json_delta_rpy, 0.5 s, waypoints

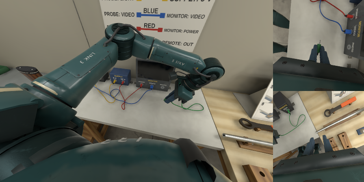R 366 -272 1089, 34 0 -94, 0 -100 0, 29. L 426 22 943, -5 42 -91, 99 13 0, 11. Base. Head 26 46. Camera 102 36 1297, 62 31 -72, 44 -90 0

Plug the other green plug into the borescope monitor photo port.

{"right": {"position": {"x": 0.1, "y": 0.8, "z": 0.3}}, "left": {"position": {"x": 22.5, "y": 16.1, "z": 22.8}, "rotation": {"roll": 0.2, "pitch": -0.1, "yaw": -30.4}, "grip": 0.00}, "base": {"forward": -0.4, "left": 0.0, "turn_left": 0.0}}
